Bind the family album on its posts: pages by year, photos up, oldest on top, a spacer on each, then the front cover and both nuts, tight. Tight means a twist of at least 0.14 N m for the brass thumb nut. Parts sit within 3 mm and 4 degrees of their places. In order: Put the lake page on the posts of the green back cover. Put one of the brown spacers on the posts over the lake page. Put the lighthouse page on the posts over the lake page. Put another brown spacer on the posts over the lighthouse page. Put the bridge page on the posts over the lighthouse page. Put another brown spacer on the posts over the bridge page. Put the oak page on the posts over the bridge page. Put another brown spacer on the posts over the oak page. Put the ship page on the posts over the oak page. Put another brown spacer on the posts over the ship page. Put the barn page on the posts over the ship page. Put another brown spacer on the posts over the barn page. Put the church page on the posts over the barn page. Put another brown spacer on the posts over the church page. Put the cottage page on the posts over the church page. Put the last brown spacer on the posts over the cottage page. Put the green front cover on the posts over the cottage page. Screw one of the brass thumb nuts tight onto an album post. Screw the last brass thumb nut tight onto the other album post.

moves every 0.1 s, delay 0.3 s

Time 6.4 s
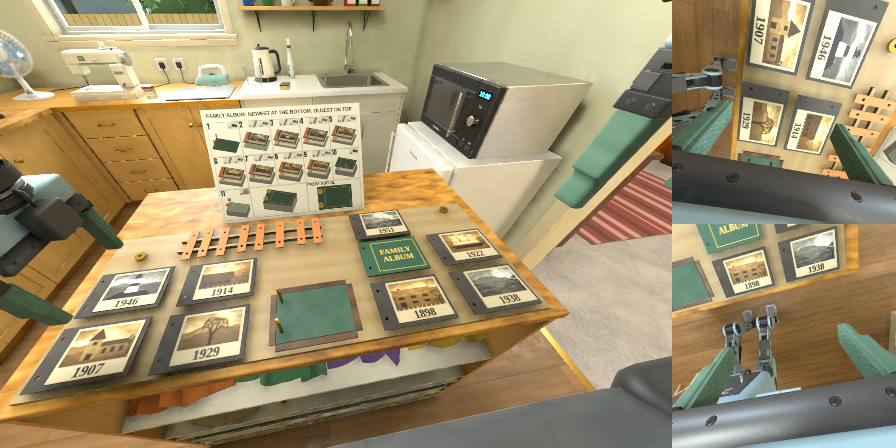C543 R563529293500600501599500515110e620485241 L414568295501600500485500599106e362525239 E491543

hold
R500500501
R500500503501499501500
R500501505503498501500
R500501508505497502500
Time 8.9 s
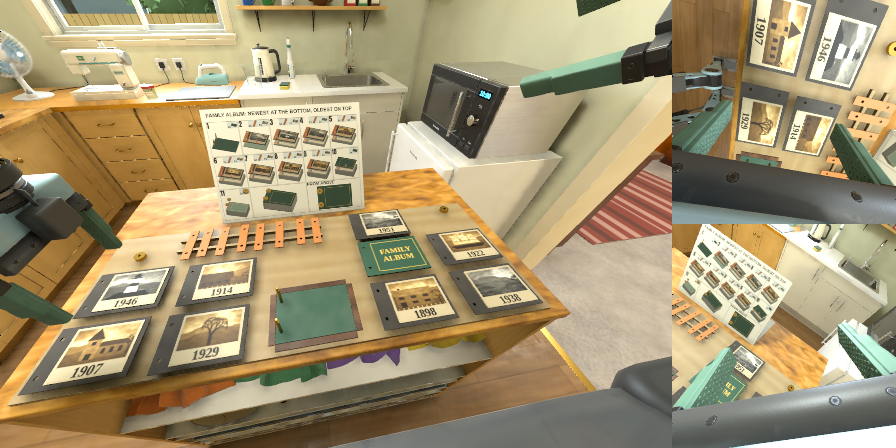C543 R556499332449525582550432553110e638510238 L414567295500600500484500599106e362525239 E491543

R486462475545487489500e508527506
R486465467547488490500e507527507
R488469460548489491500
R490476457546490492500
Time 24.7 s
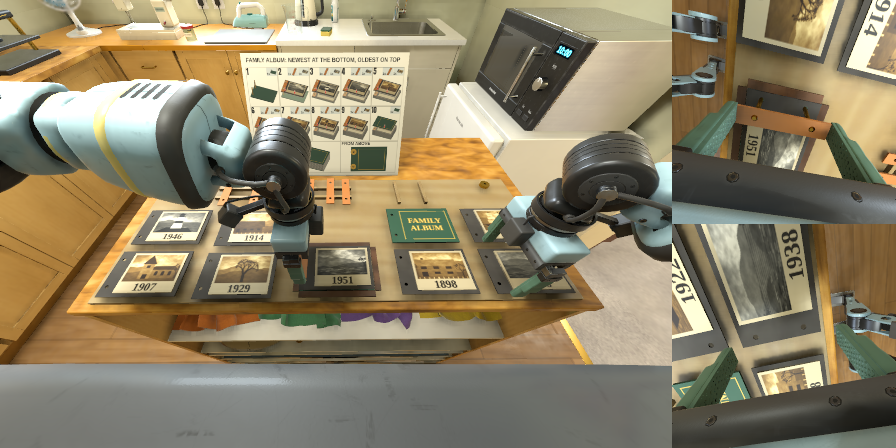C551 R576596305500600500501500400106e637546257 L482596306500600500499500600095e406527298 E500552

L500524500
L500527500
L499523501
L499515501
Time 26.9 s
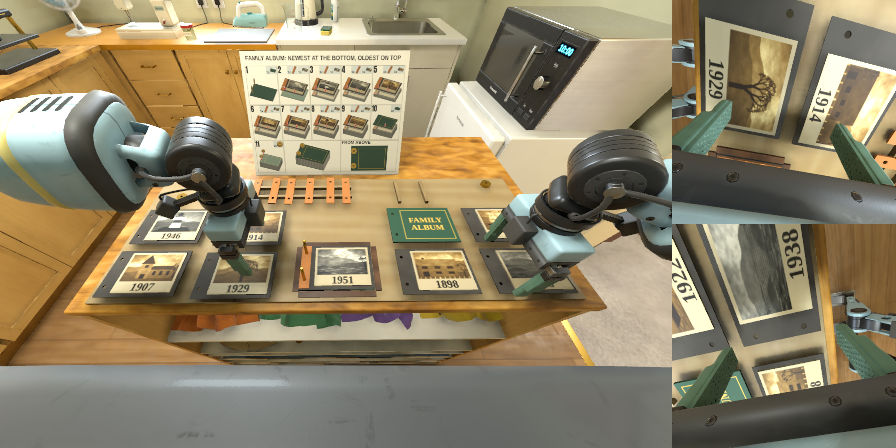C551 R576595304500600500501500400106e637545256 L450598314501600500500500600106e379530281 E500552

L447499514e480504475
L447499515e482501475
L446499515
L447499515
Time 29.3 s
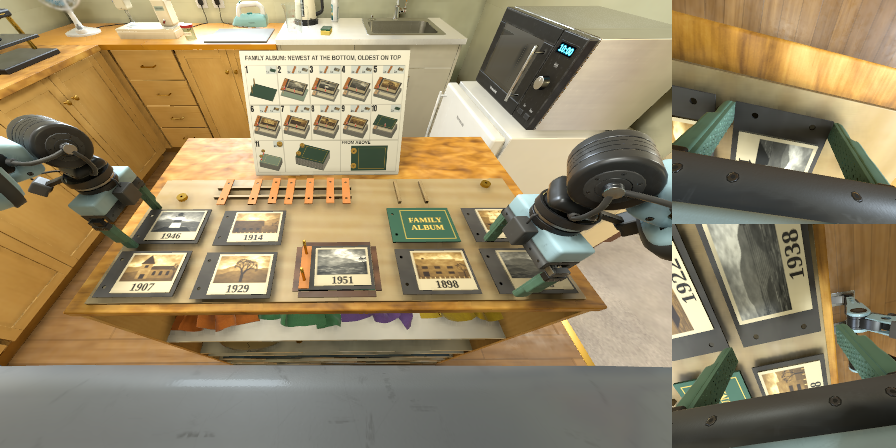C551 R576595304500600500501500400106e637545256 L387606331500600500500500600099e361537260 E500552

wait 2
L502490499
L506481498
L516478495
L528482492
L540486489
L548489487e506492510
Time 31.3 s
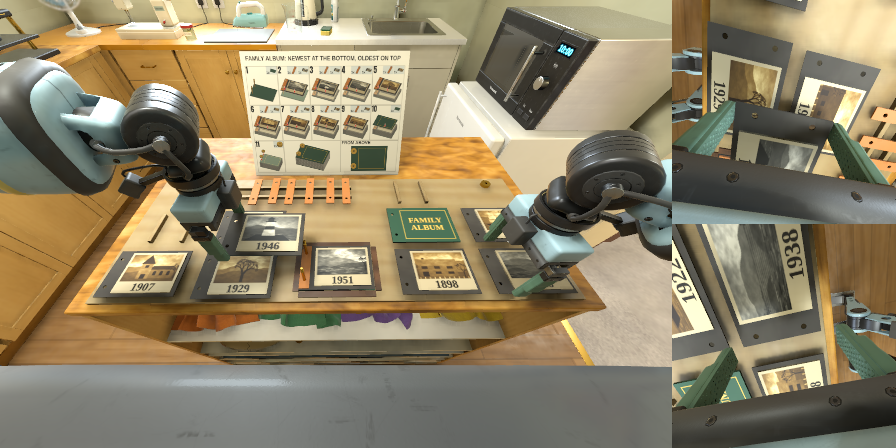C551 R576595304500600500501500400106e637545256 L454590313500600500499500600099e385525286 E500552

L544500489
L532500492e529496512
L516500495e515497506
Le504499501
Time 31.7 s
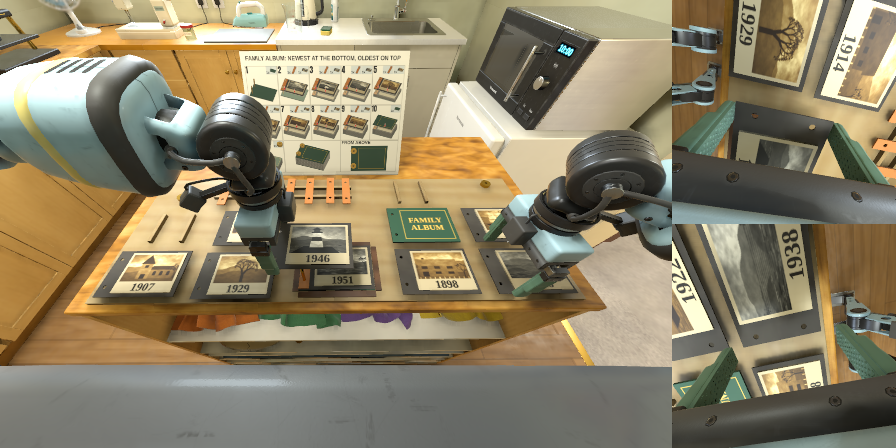C551 R576595304500600500501500400106e637545256 L476590307500600500500500600099e403523296 E500552

L500500500
L500500501500501500500
hold
L500500500
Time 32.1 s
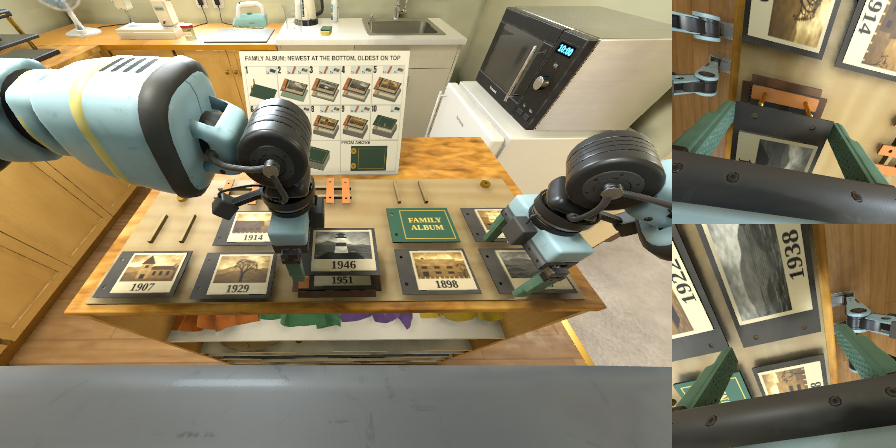C551 R576595304500600500501500400106e637545256 L482590305500600500500500600099e407522297 E500552

hold
L500505500
L500511500
L500512500
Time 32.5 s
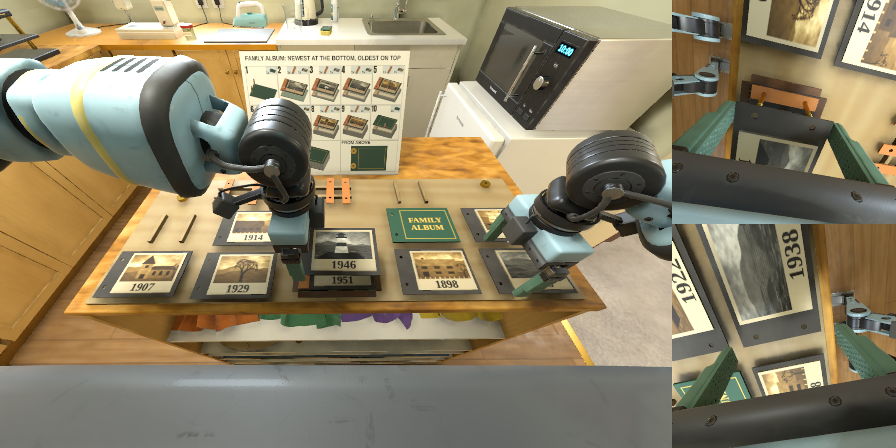C551 R576595304500600500501500400106e637545256 L483590305500600500500500600099e407523297 E500552

L500508500
L500504500
hold
hold
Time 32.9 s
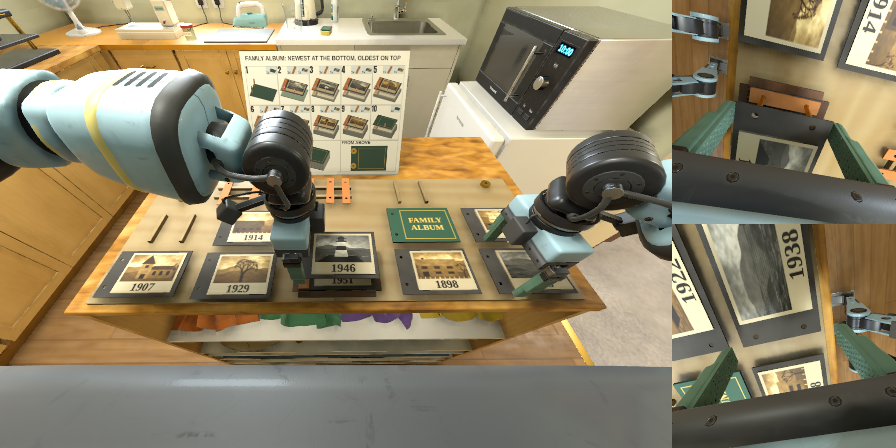C551 R576595304500600500501500400106e637545256 L483594305500600500500500600099e407525298 E500552

hold
L500511500
L500523500
L500527500
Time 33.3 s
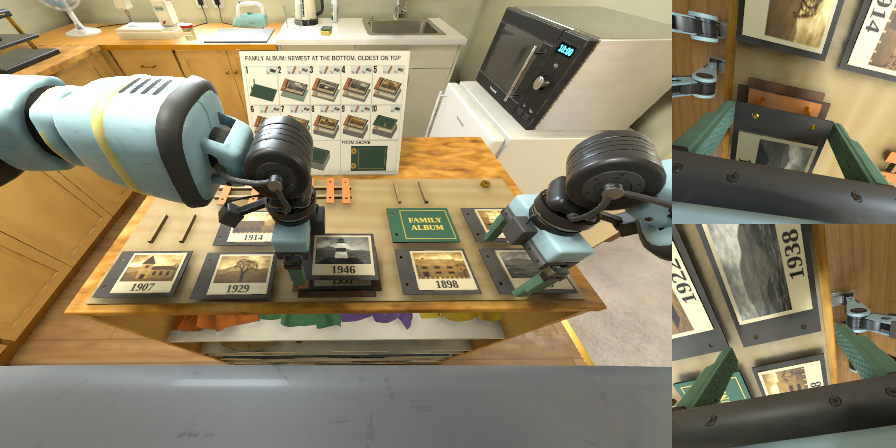C551 R576595304500600500501500400106e637545256 L483595305500600500500500600099e407525298 E500552

L500526500499500500505
L500514501500500500504e500504501
L500505500501500500514
L500501500501500500507
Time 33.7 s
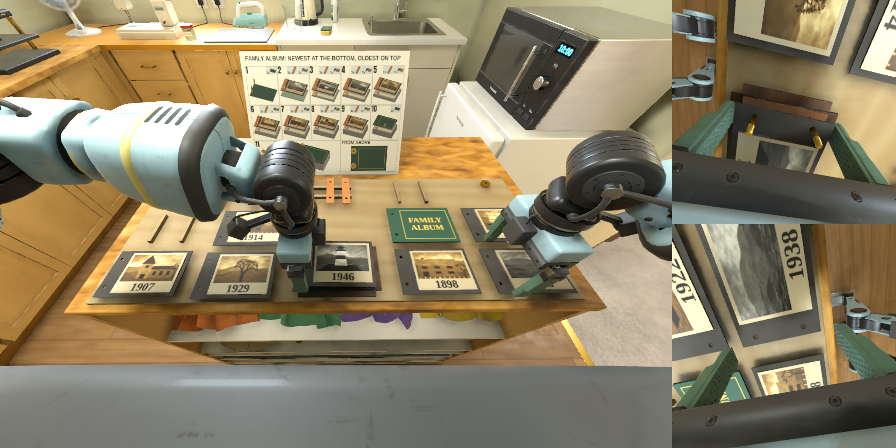C551 R576595304500600500501500400106e637545256 L483604305500600499500501600099e408531299 E500552

hold
hold
hold
hold
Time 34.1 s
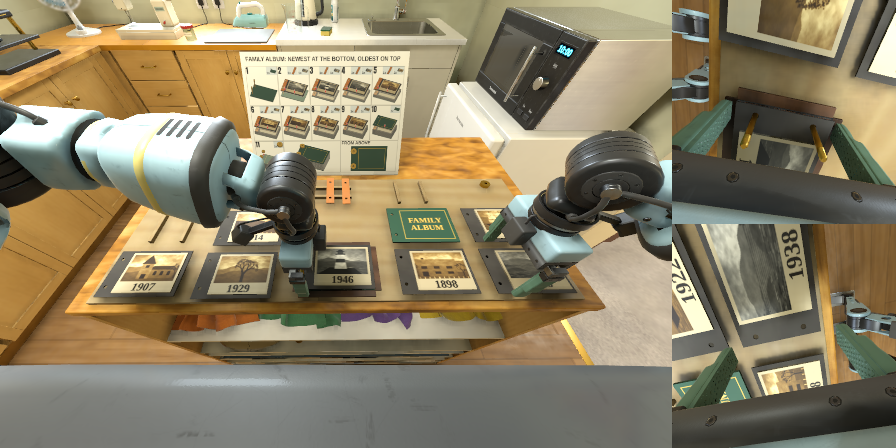C551 R576595305500600500501500400106e637545256 L483606305500600500500500600106e408531299 E500552

L500486500
L500473500
L499469503
L498473507
L496479516
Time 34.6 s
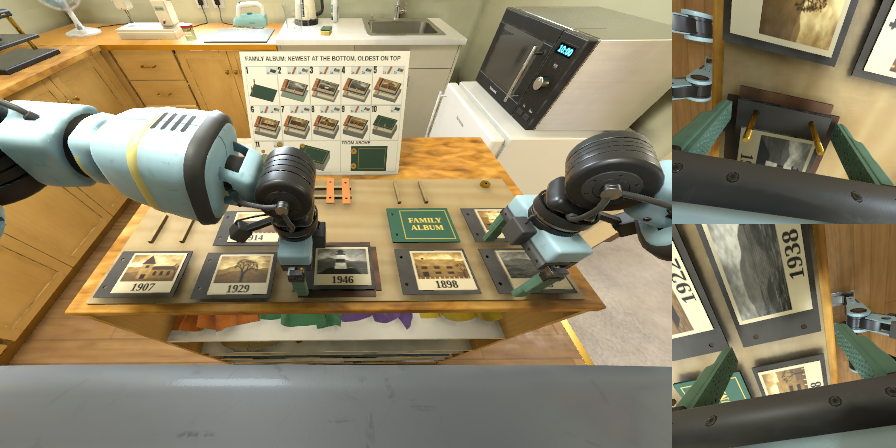C551 R576595305500600500501500400106e637545256 L483600305500600500500500600106e408528299 E500552

L493486524
L490493535
L488498543e499501500
L487502548500499500500
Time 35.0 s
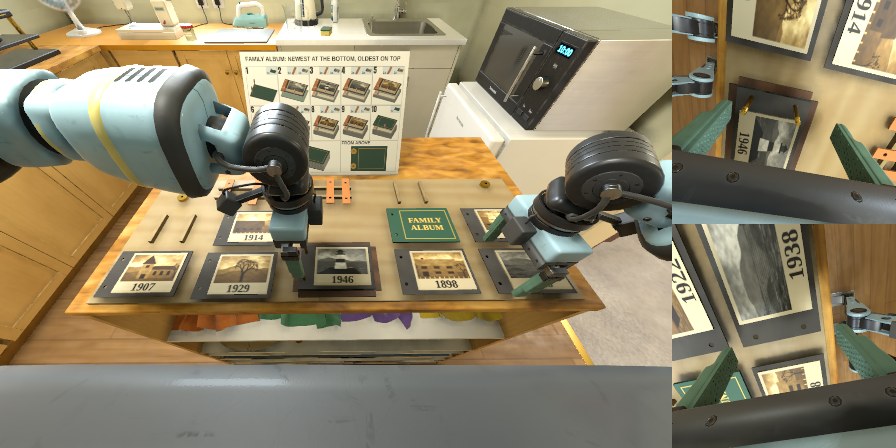C551 R576595305500600500501500400106e637545257 L480591314500600500500500600106e406524297 E500552

L487503550
L487506550
L486509550
L486511549
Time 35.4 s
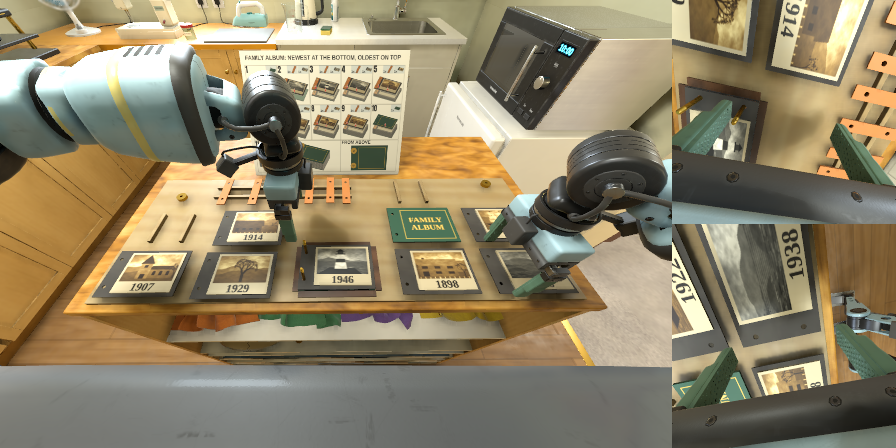C551 R576595304500600500501500400106e637545256 L474591334500600499499501600106e407526298 E500552

L488512547
L490511538
L493508527
L496504515
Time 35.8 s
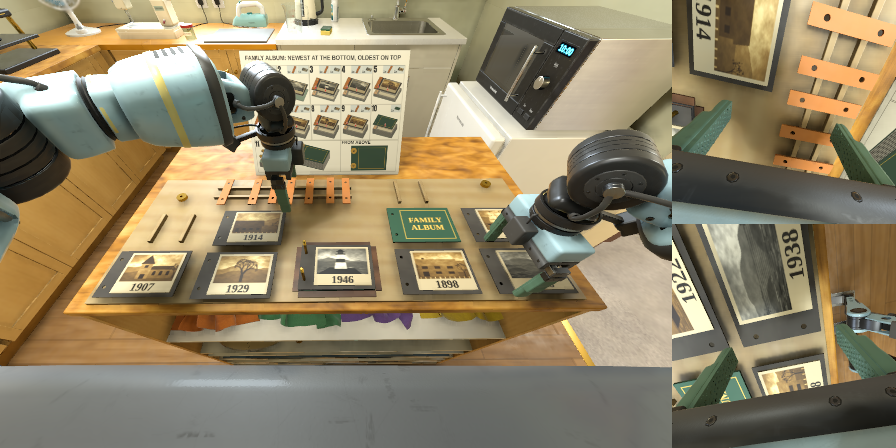C551 R576595304500600500501500400106e637545256 L469595353500600499499501600106e413532301 E500552

hold
hold
hold
L501510501
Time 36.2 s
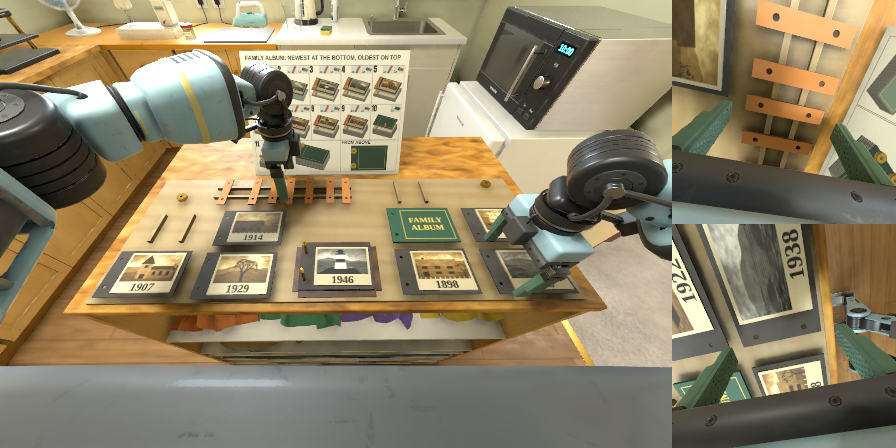C551 R576595304500600500501500400106e637545256 L467598360500600500500500600106e417534302 E500552

L501519501500500499500
L500520500
L499514501
L500508501
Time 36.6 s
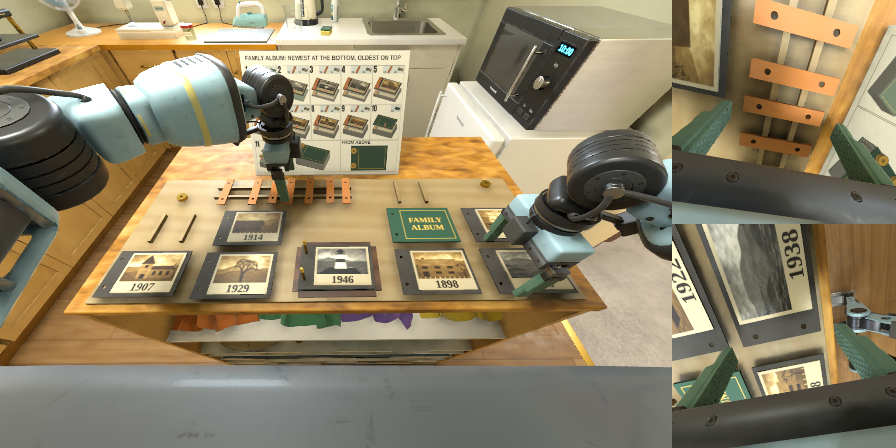C551 R576595304500600500501500400106e637545256 L468602360500600500500500600106e417536303 E500552

hold
hold
L500500499500500500484
hold
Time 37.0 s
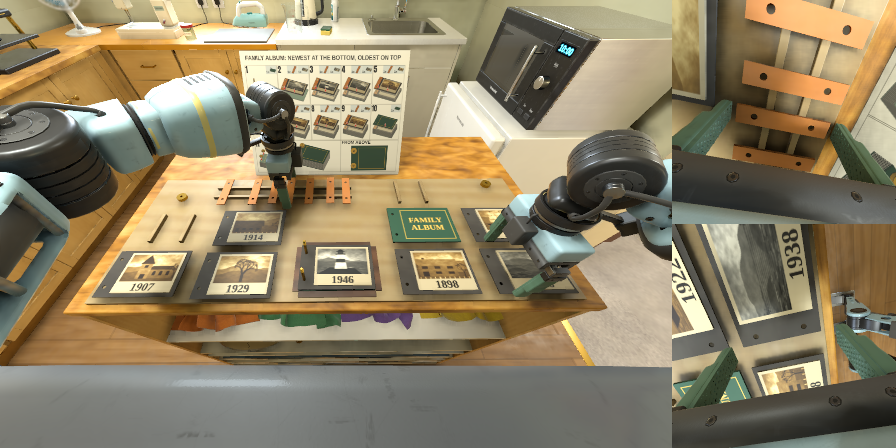C551 R576595304500600500501500400106e637545256 L467606361500600500499500600106e417539303 E500552

L500500500
hold
hold
L500500500500500500494
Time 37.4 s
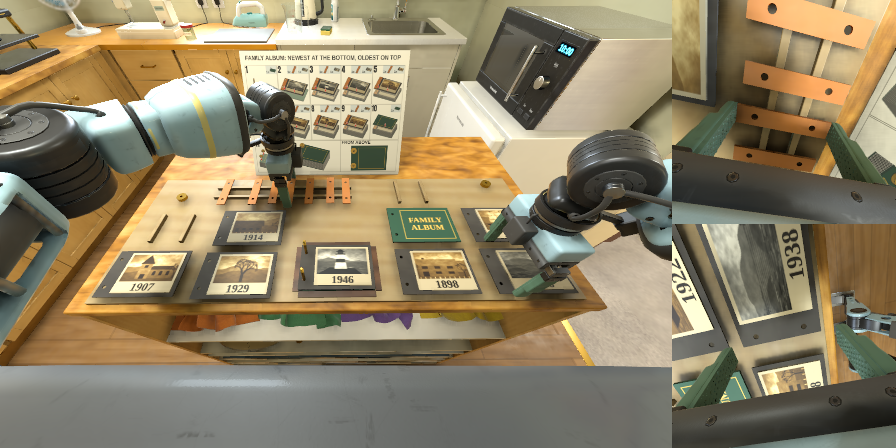C551 R576595304500600500501500400106e637545256 L467606360500600500499500600095e417539303 E500552

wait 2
L500490498
L501481495e496486498
L504478486
L507480476
L509482465
L511484457
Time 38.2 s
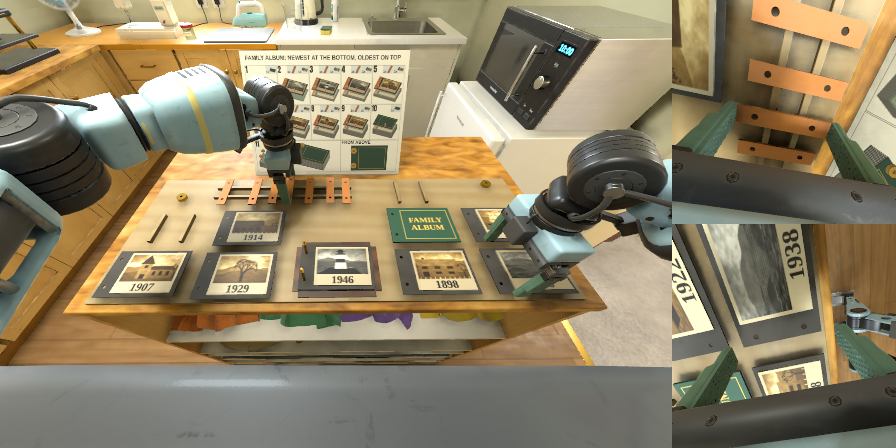C551 R576595304500600500501500400106e637545256 L468601359500600500499500600095e415534302 E500552

L513486452
L514488450
L514492450e491486494
L513495449
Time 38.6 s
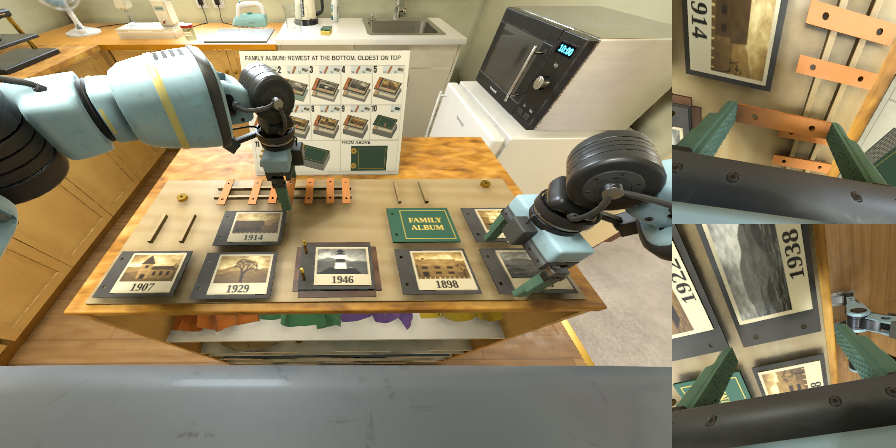C551 R576595304500600500501500400106e637545256 L473592340501600501499499600095e408528299 E500552

L514498449
L514499450
L511500459499501501500
L508500471
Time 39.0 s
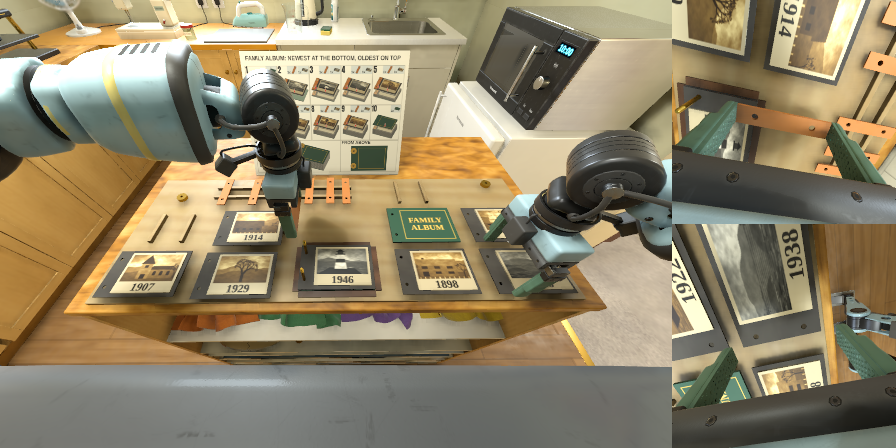C551 R576595304500600500501500400106e637545256 L478590321501600501499499600095e405524297 E500552

L504501485
hold
L500500500
hold
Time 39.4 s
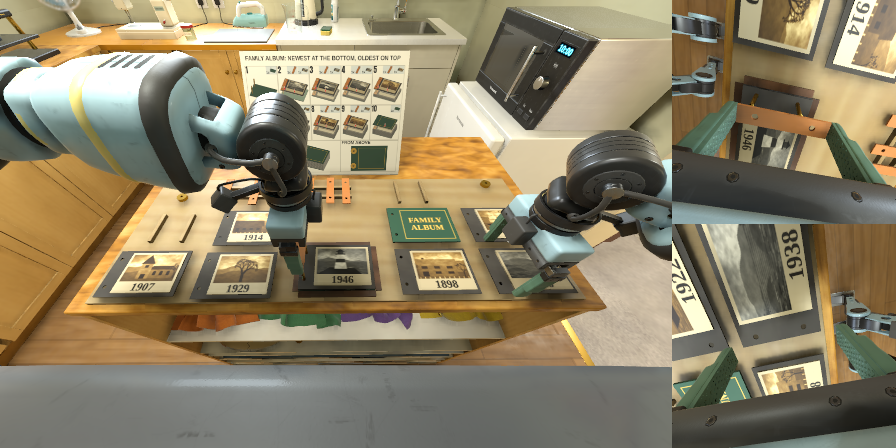C551 R576595304500600500501500400106e637545256 L482589306500600500500500600095e406522297 E500552

L500501500
L500506500
L500511500
L501511500
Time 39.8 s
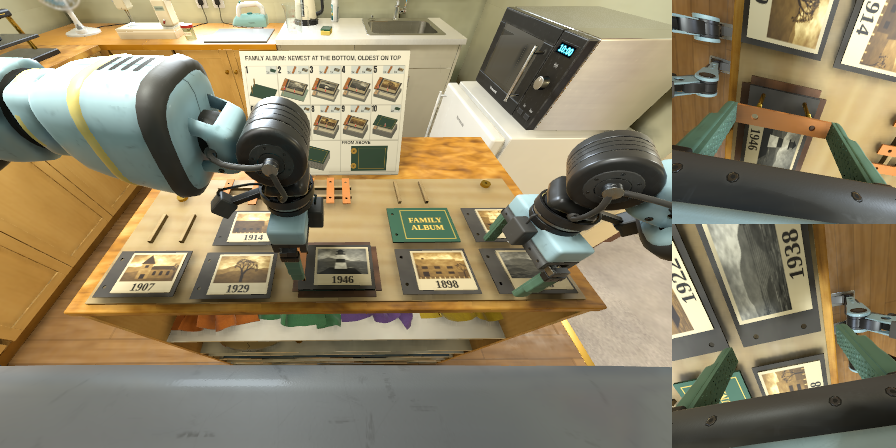C551 R576595304500600500501500400106e637545256 L482590305500600500500500600095e406523297 E500552

L501509500
hold
hold
hold
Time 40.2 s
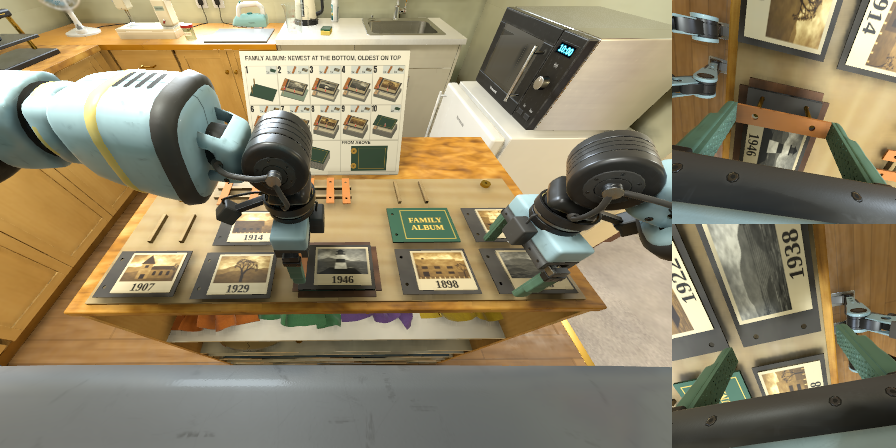C551 R576595304500600500501500400106e637545256 L482594305500600500500500600095e407525298 E500552

R503510502500501500500 L499511501
R505520504 L499522501e500508502
R504521503 L500525500
R501515501 L500521500
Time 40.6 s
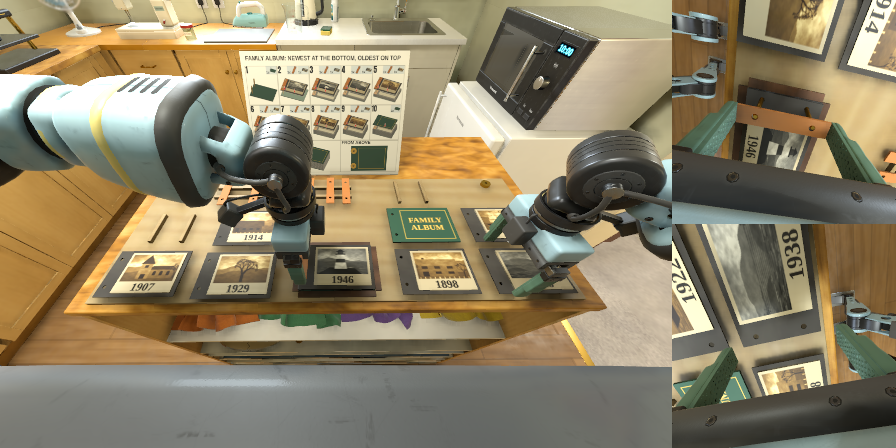C551 R577598305500600500500500400106e637546256 L482597305500600499500501600095e407526298 E500552

R500508500 L500513500
L500505500
R500501500
hold
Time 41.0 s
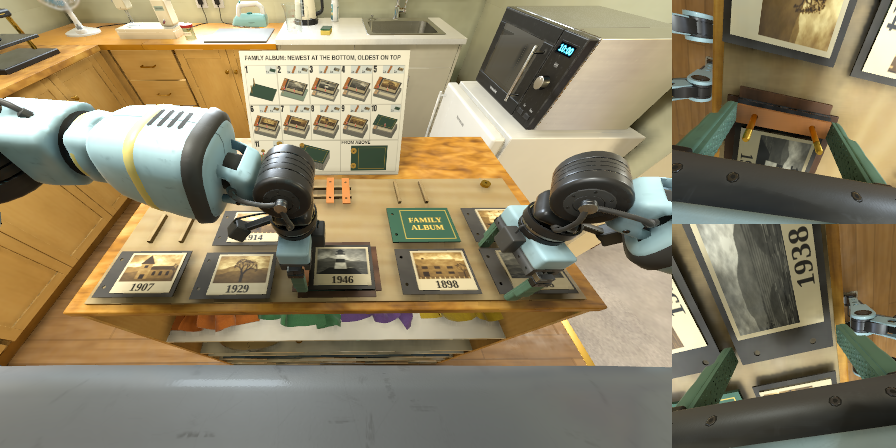C551 R578603306500600500500500400106e637548256 L482604305500600499500501600095e408530299 E500552

L500500500
R500500500500500500488 L500500500500500500514
L500500500500500500511
hold
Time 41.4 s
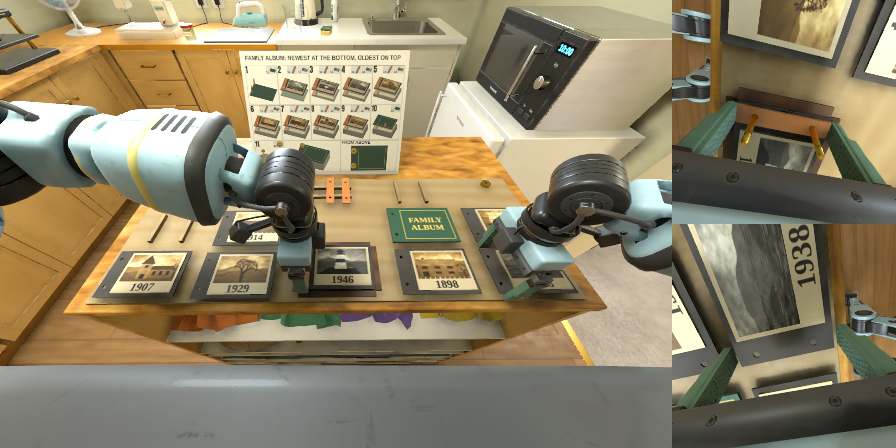C551 R578603306500600500500500400106e637548256 L482605305500600500500500600095e408530299 E500552

hold
hold
R500500500500500500494
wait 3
R498490501 L500488500
R494480501 L500475500
R484478501 L498470502
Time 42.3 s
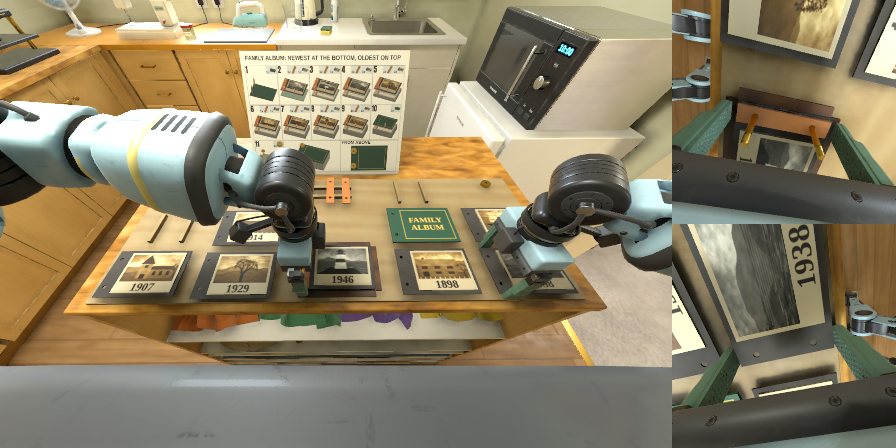C551 R578603306500600500500500400100e637548256 L482605305500600500500500600106e408530299 E500552

R473482501 L495475506
R461486501 L491481514
R451489502e474497541 L486487521
R446490502 L479493529
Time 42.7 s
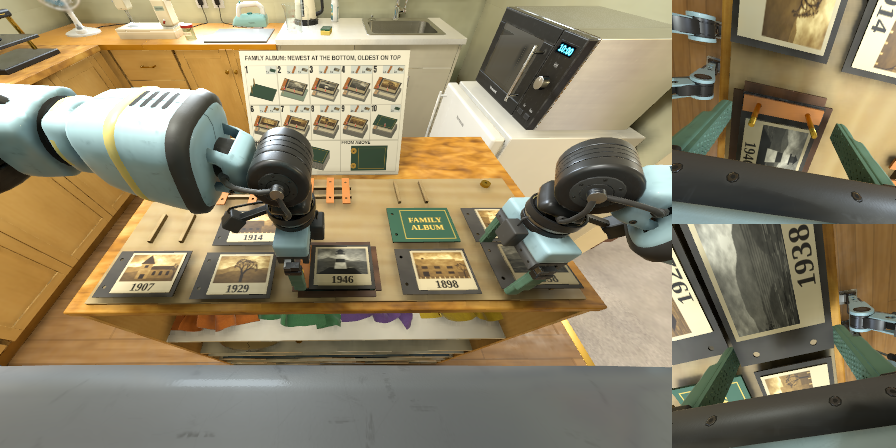C551 R573596306500600500500500400100e634546262 L482595306500600500500500600106e406525298 E500552

R446490502501500499500 L474498536e486500494
R446491501 L472500540
R446492501 L472501542
R446494502 L471504542
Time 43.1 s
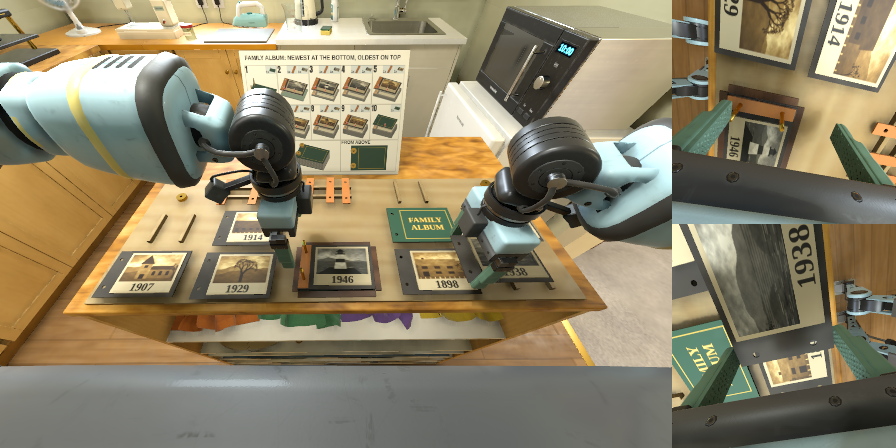C551 R552591306500600500500500400100e621545280 L475590316500600499500501600106e400524295 E500552

R446495502e453495530 L471506541501499500500
R446497501e451494526 L472507541
R445498501 L472509541
R445500501501500501500 L473511540
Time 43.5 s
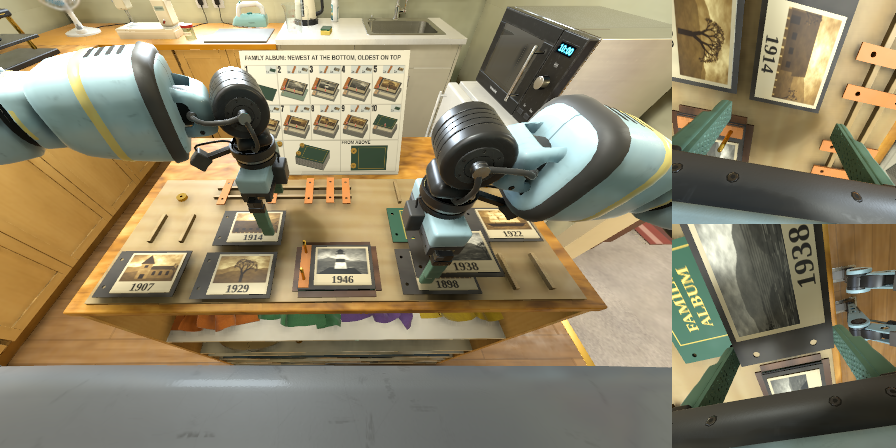C551 R528588306500600499500499400100e601544295 L462591334500600499500501600106e397527294 E500552

R446500502 L474510539
R446500501501500500500 L479508532
R448500501 L485506522
R456500501 L492503512
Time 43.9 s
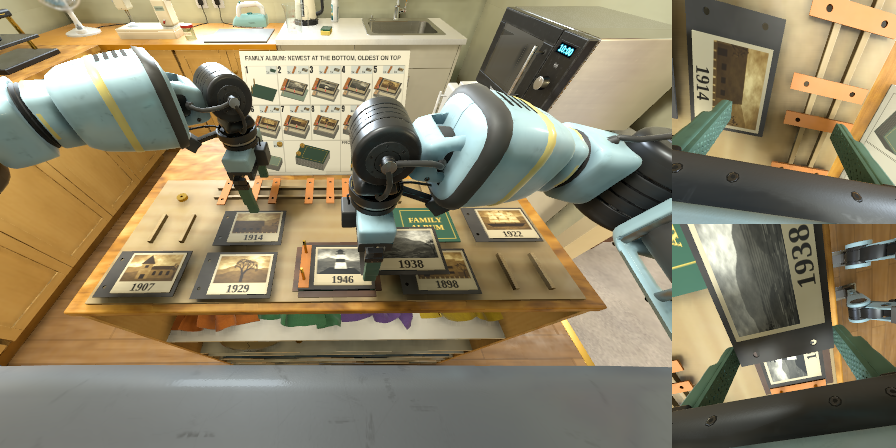C551 R504587306500600499500499400100e578543303 L450596352500600500499500600106e399532296 E500552

R468500501
R484500500
hold
hold
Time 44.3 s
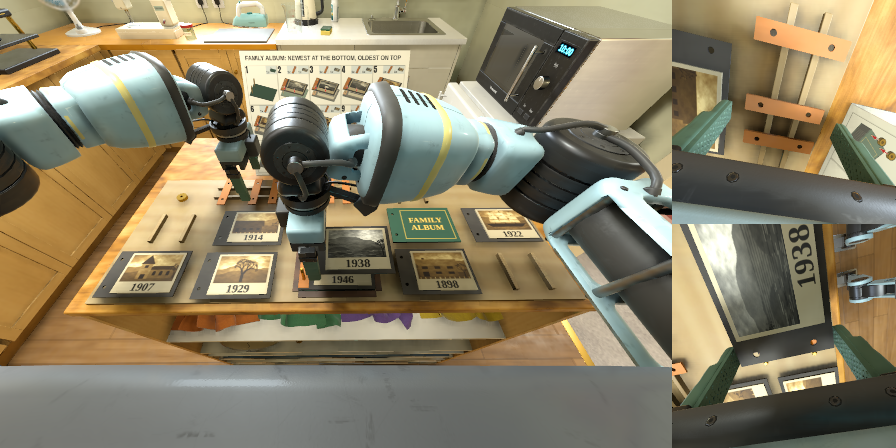C551 R484587306501600499500499400100e559542305 L444598360500600500499500600106e401534297 E500552

hold
R500505500
R500511500
R500512500500499500500
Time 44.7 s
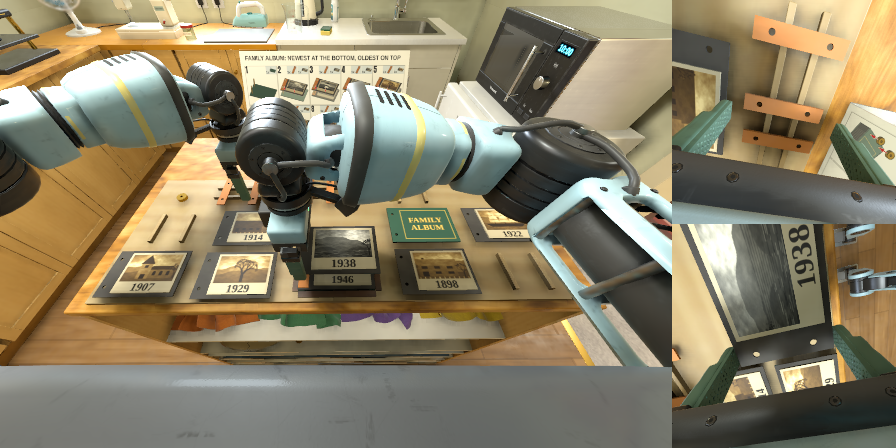C551 R481587306500600500500500400100e558542305 L444598360500600500500500600106e401534297 E500552

R500508500
R500504500
hold
hold
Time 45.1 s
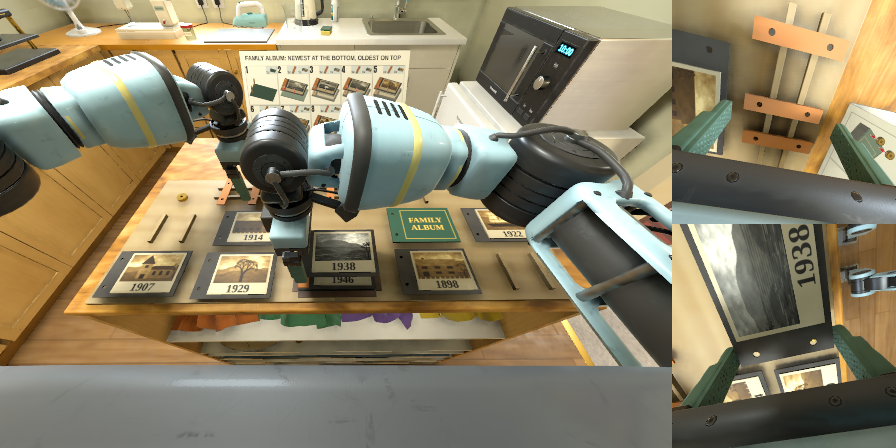C551 R481591306500600500501500400100e558545305 L444598360500600500499500600106e401534297 E500552

hold
R500494500
R500484501
R500486500
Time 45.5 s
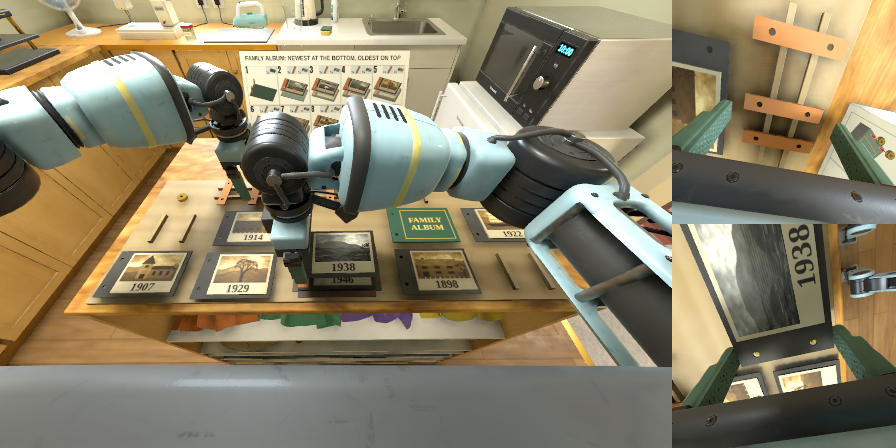C551 R481592306500600499501499400100e558545305 L444598360500600500499500600106e401534297 E500552

hold
hold
hold
R500506500499501499500
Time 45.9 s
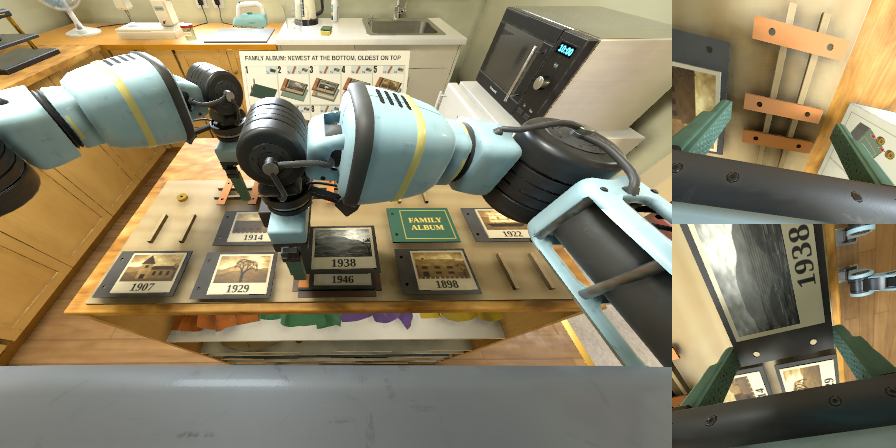C551 R481587306500600500501500400100e558543305 L444598360500600500499500600106e401534297 E500552

R500511500
R500512500499500499500
R500508500
R500505500
hold
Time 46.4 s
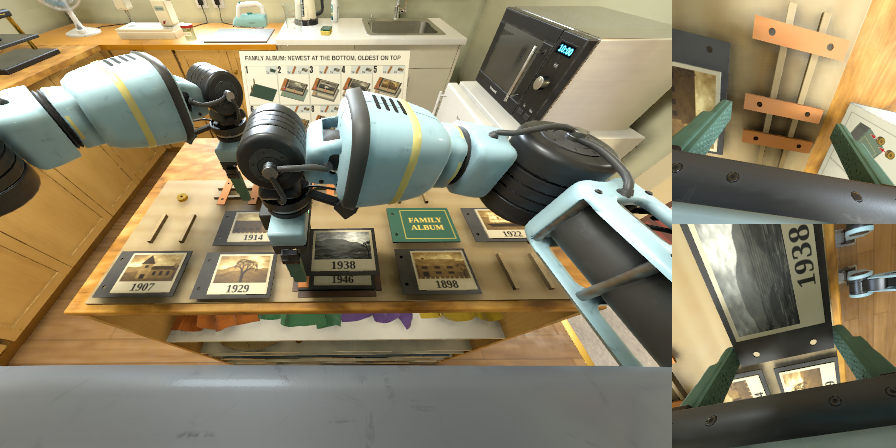C551 R481590306501600499500499400100e558544305 L444598360500600500499500600106e401534297 E500552

hold
hold
hold
R500510500 L500510500
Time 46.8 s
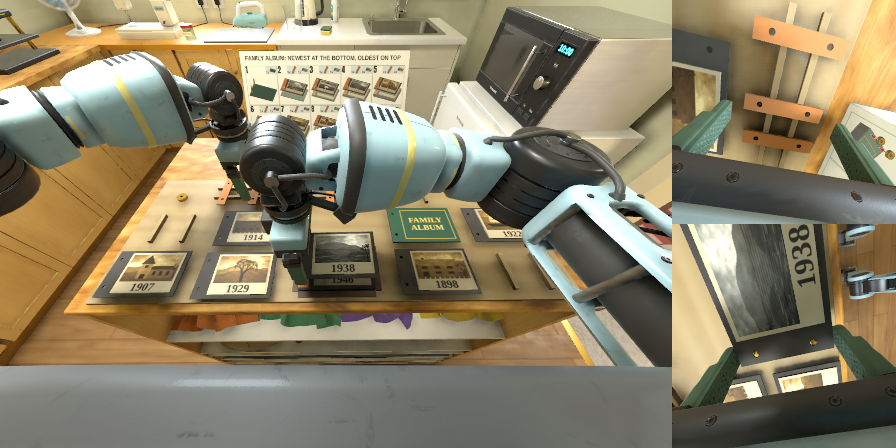C551 R481592306501600498500498400100e558545305 L444598360500600500499500600106e401534297 E500552

R500520500 L500519500
R500524500 L500520500
R500520500 L500513501
R500512499 L500508500
R500505500
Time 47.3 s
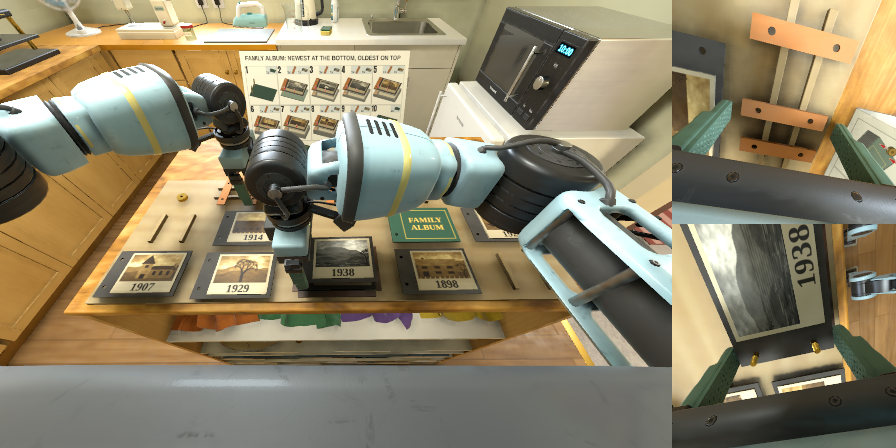C551 R481599306501600498500498400100e558549305 L444604360500600500500500600106e401537297 E500552

hold
L500500500
R500500500500500500514 L500500500500500499484
R500500500500500500507
hold
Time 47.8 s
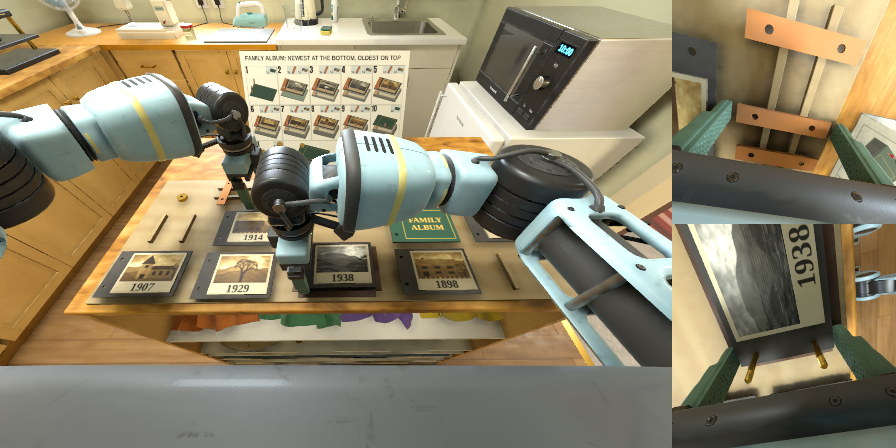C551 R481602306501600499500499400100e558550304 L444606360500600500500500600106e401538297 E500552

hold
hold
L500500500500500500494
hold
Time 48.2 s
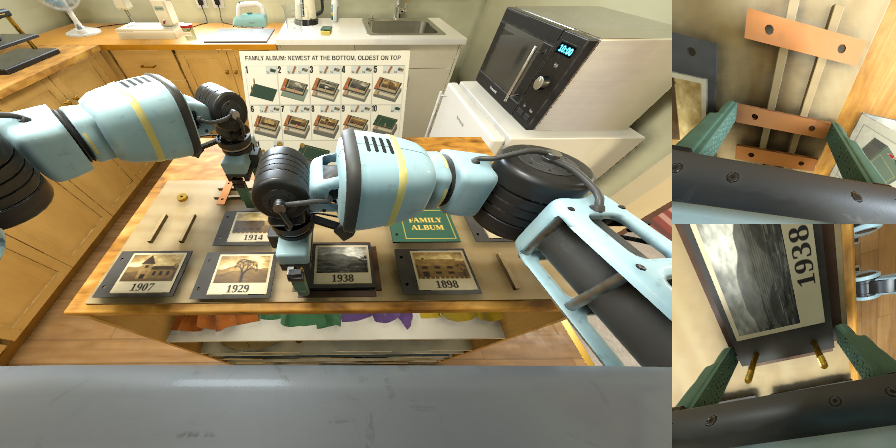C551 R481602306501600499500499400107e558550304 L444606360501600500500500600095e401538297 E500552

hold
R502491500 L501491499
R506482501 L503482496
R516481505 L507478489e496484497
R528487508 L513481480
R541493512 L520483471
R550498513 L525486464
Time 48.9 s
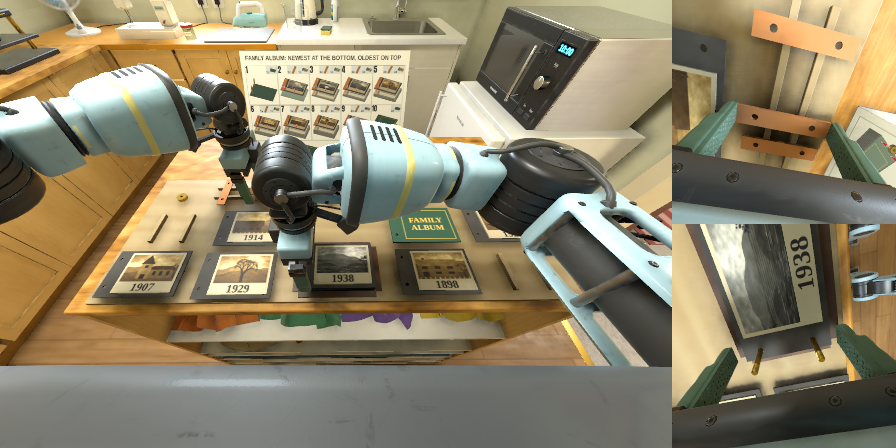C551 R484597307501600499500499400107e561548305 L446600358501600500500500600095e400534296 E500552

R553500514 L528487460
R554500514499500500500 L528488459
R554500515 L529491458
R554501515 L529493457e504489500
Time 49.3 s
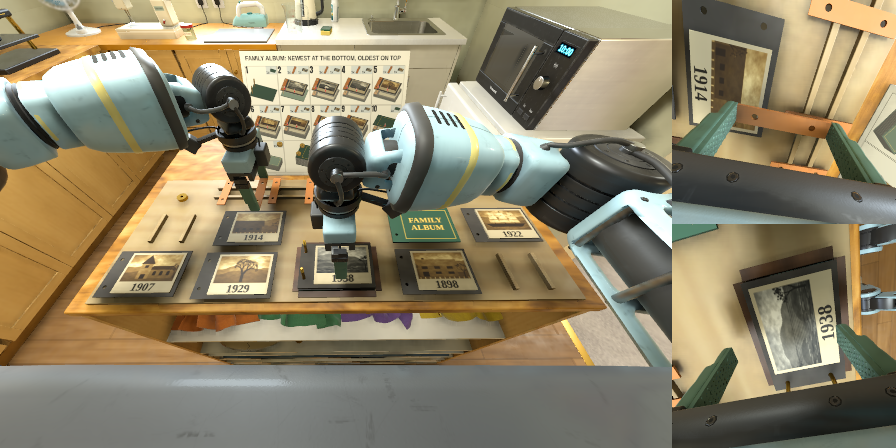C551 R504595313501600499500499400107e580547303 L456593344501600501499499600095e396529294 E500552

R554501515e544496480 L530496457
R554500515500500500500 L529498458
R553499515 L529499458
R554501515 L528500459499501501500
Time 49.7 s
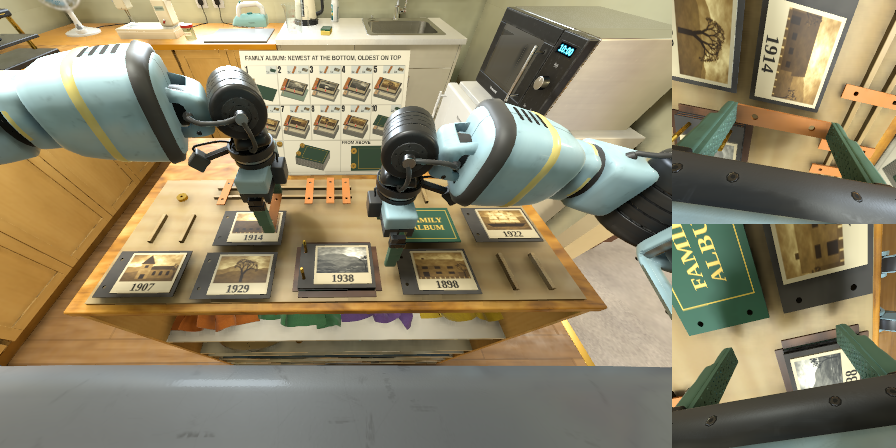C551 R530595321501600499500499400107e600546295 L470590323501600501499499600095e398524294 E500552

R554501515500500500500 L523500467
R554500515 L516501476500500500500
R553500515500500500500 L508501487
R551500514
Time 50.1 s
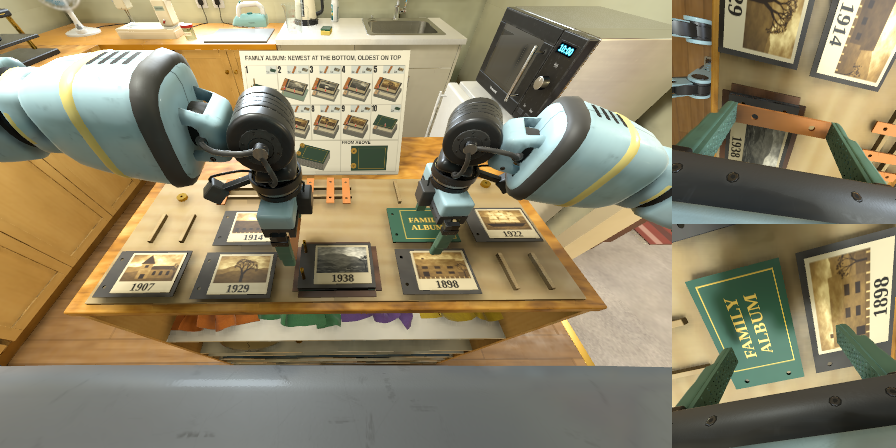C551 R551595327500600500500500400107e616546285 L480589308500600500500500600095e405522296 E500552

R543500512500500500500
R531500509
R517500505
L500500500
